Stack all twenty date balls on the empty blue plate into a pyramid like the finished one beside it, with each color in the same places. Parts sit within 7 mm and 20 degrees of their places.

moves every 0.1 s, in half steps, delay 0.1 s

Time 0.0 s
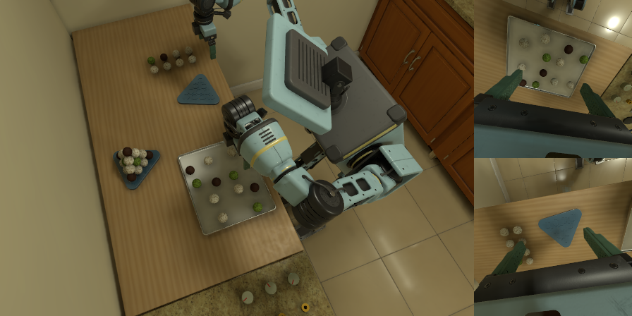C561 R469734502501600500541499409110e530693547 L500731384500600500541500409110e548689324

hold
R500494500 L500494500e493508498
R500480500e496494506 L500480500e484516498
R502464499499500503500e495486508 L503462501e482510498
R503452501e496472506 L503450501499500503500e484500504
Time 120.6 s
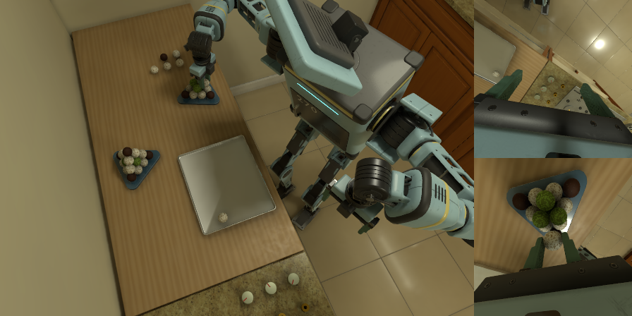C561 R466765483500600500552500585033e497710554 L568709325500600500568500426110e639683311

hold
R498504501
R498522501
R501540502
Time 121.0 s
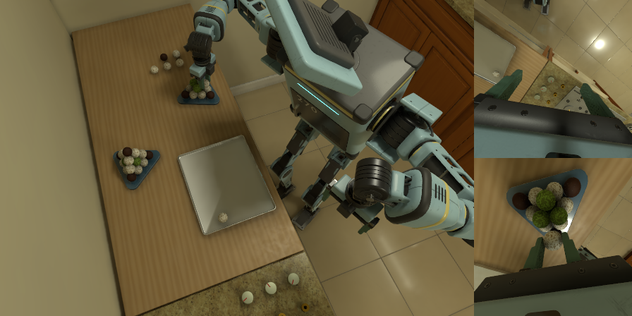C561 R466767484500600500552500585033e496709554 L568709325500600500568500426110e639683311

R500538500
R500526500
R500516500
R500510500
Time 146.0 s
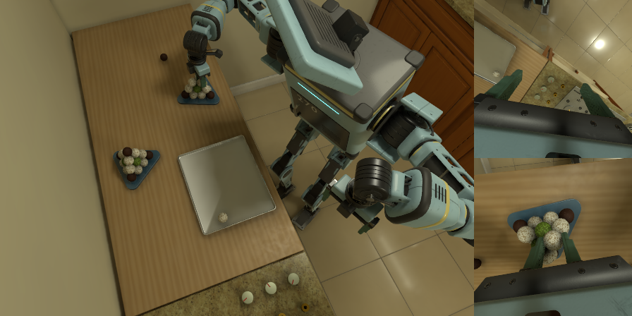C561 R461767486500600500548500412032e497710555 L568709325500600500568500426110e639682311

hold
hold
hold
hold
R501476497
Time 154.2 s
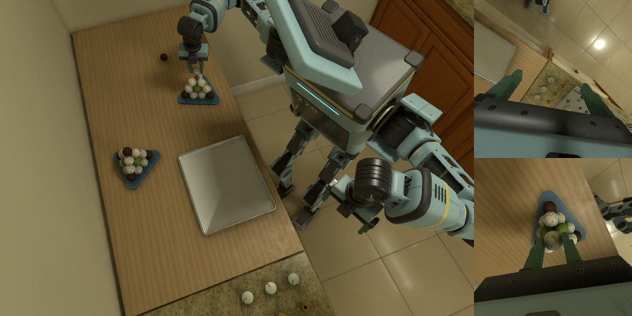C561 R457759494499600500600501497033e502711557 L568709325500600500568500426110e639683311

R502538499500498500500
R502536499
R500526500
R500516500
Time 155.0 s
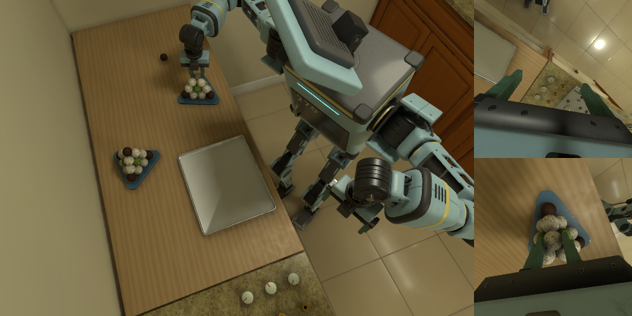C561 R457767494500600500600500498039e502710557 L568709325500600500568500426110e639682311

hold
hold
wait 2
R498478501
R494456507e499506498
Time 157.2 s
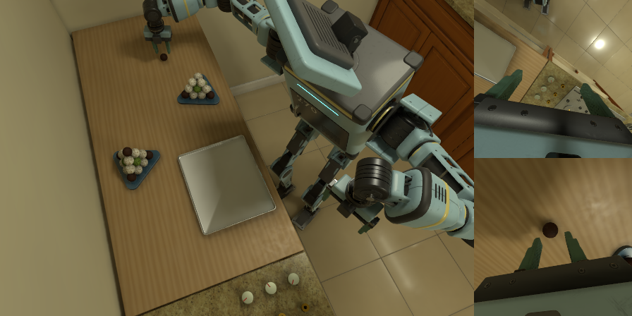C561 R412775539500600500600500498044e488710549 L568709325500600500568500426110e639683311

hold
hold
R500522500
R500542500500502500497
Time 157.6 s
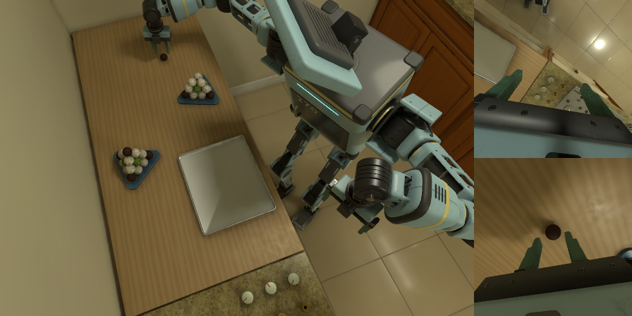C561 R412777539500600500600500498044e488710549 L568709325500600500568500426110e639683311

R498540501
R497526499500500500497
R499516498
R502508499500500500497
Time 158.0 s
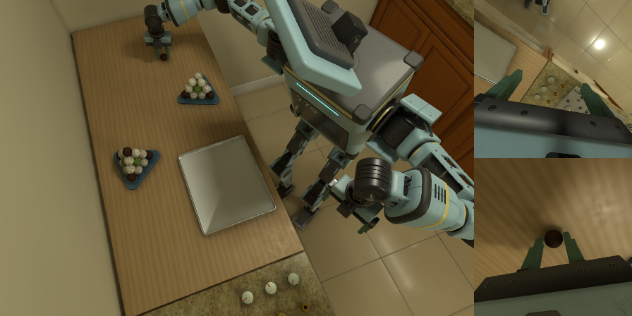C561 R412783539500600500600500497038e486710548 L568709325500600500568500426110e639683311

R500504500
R500502500500500500497
R500500500
hold
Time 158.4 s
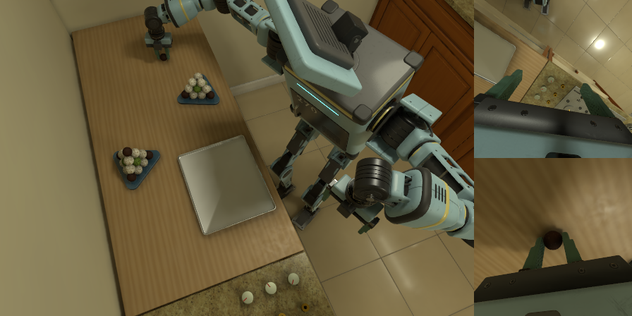C561 R412784539500600500600500497033e486710548 L568709325500600500568500426110e639683311

R500496500500500500497
R503476497
R509454490
R525442471
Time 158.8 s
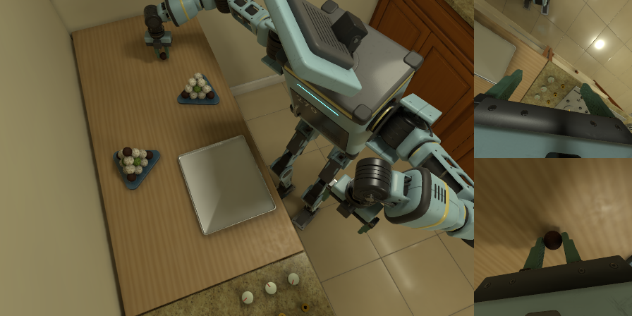C561 R414777537500600500600500497032e488710549 L568709325500600500568500426110e639683311

R543440451e538504526
R555444438
R562448431
R565454428
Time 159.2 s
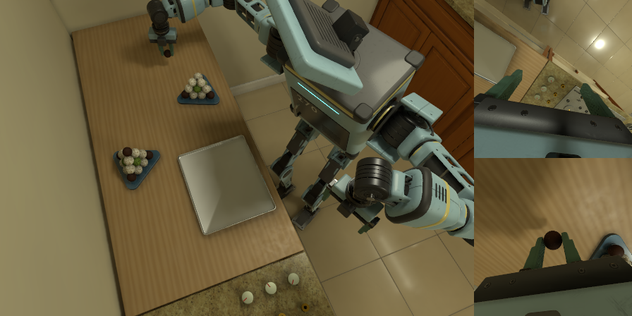C561 R424767525500600500600500497032e496710554 L568709325500600500568500426110e639682311

R564456426e519504510
R566460426e516504509
R567460423497500499500e508504503
R569462422e503502501
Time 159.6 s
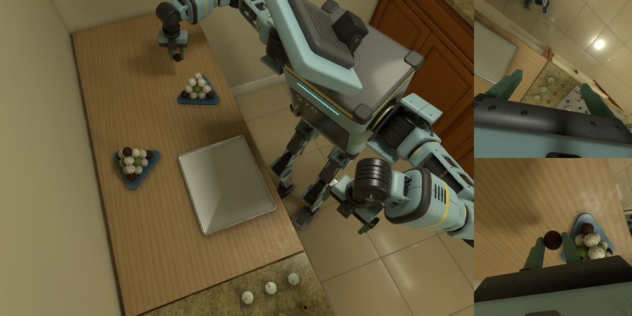C561 R440756508499600500600501497032e500711556 L568709325500600500568500426110e639682311

R569468422e495500498
R563472424e486496492
R558480433e484500493
R546492448
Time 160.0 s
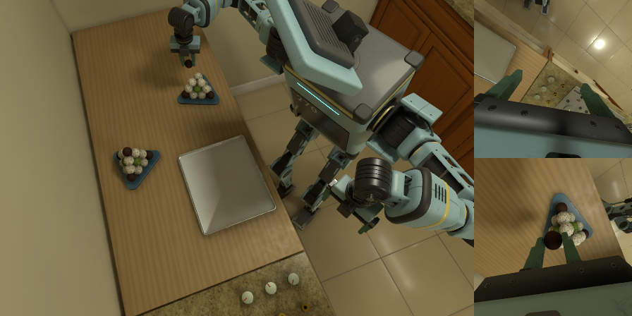C561 R452751494500600500600500497032e498711555 L568710325500600500568500426110e639683311

R532500462
R518508480
hold
hold
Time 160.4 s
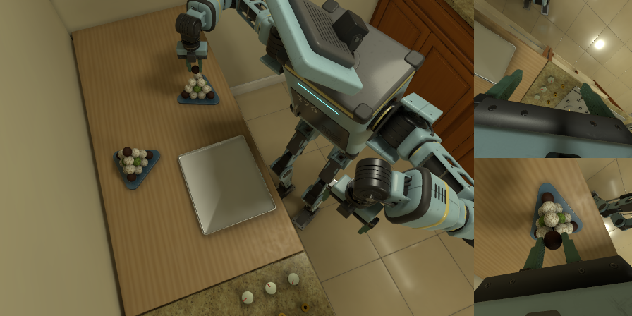C561 R457751489500600500600500497032e496710554 L568709325500600500568500426110e639682311

hold
R499520498
R499540498
R500540500
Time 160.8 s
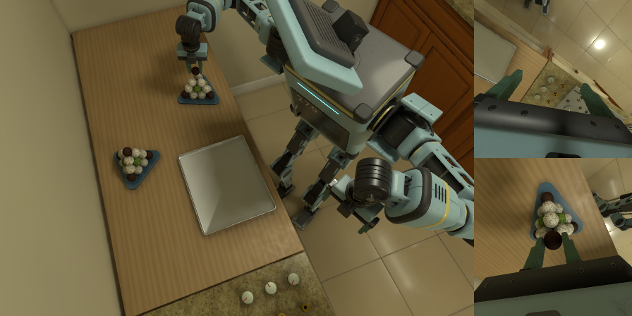C561 R457756489500600500600500497032e497710554 L568709325500600500568500426110e639682311

R500528500
R500516500
R500510500
hold
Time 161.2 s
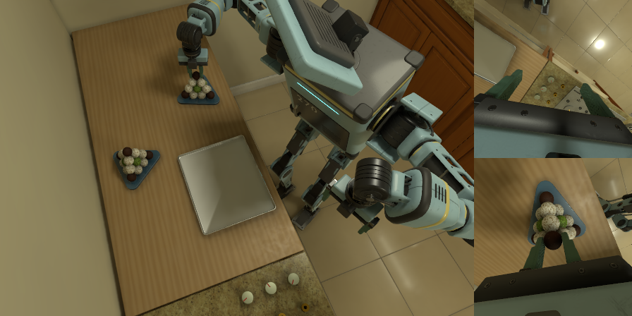C561 R457760489500600500600500497032e497710555 L568709325500600500568500426110e639682311

R500502500500500500511
hold
hold
hold
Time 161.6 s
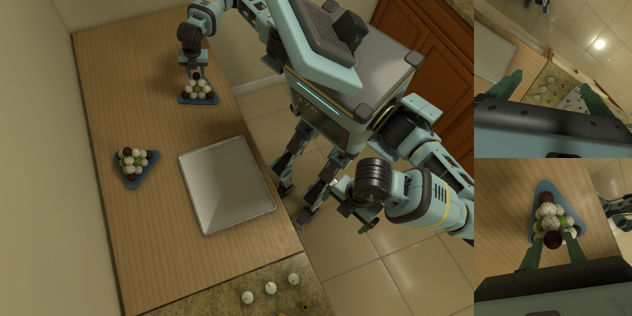C561 R457761489500600500600500497043e497710555 L568709325500600500568500426110e639682311

hold
hold
R500480500
R500458504
R499444515e505508502
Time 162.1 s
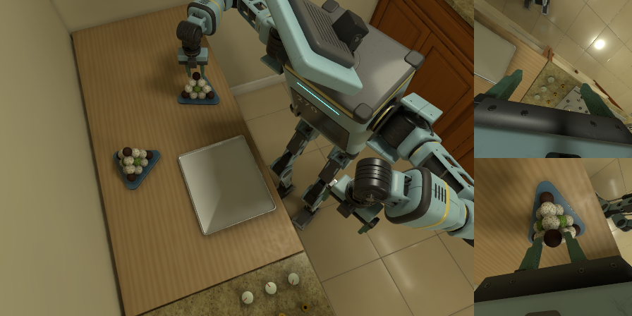C561 R457756489500600500600500498043e497710555 L568709325500600500568500426110e639682311

R501438530500500500540
R502436544500500500540e524496512
R502440555500500500540e535480519
R504454561500500500540e541474518
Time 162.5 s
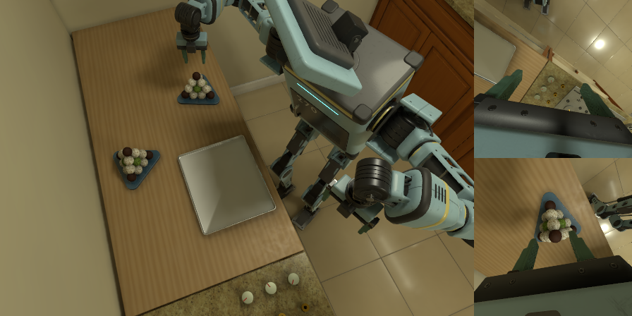C561 R457743498500600500600500498073e502709557 L568709325500600500568500426110e639682311

R501466559500500500537e546468519
R501486547e540470515
R499502530e532474511
R499508515
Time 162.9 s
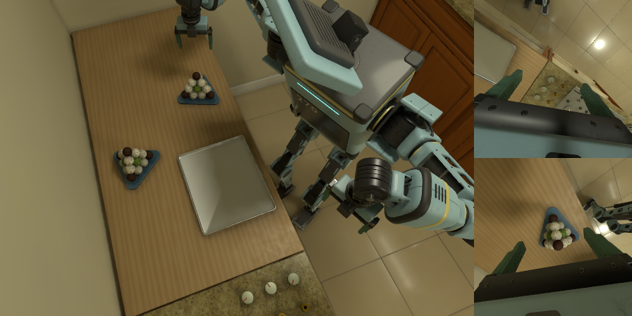C561 R457739508500600499600500498110e511703561 L568709325500600500568500426110e639682311

hold
R500500500
hold
hold
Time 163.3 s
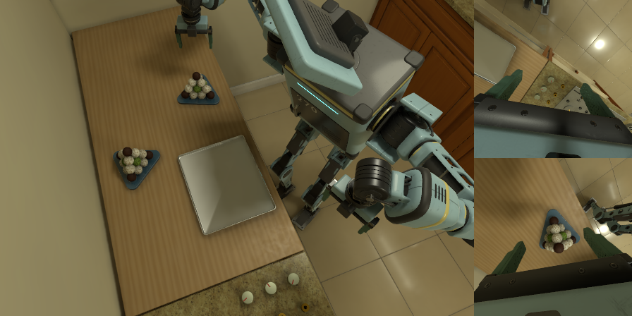C561 R457739509500600500600500498110e512702561 L568709325500600500568500426110e639682311

hold
hold
hold
hold
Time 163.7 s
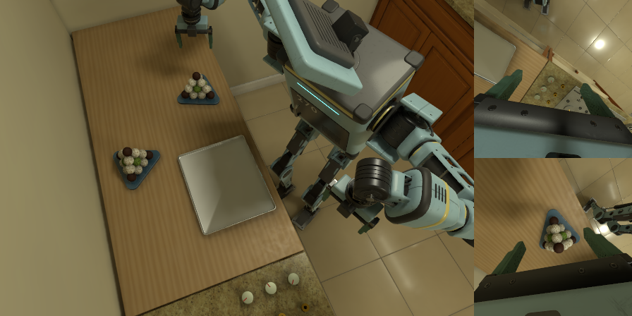C561 R457739509500600500600500498110e512702561 L568709325500600500568500426110e639682311

done
